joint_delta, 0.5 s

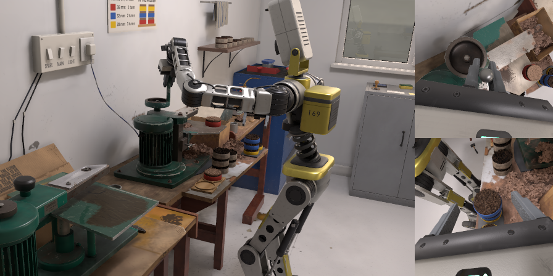R joints 22 79 -39 102 135 -79 80, 312 -272 927, -22 81 -54, 96 27 1, 100. L joints 92 33 -61 82 81 -89 10, 575 132 1155, 42 -31 -85, -60 -80 0, 17. Torso joints 419. Base. Camera -475 1751 1518, 44 -85 -30, -88 -47 5

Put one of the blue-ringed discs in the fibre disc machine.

R500499500501499501501500 L510442491431485514480540 B500500500
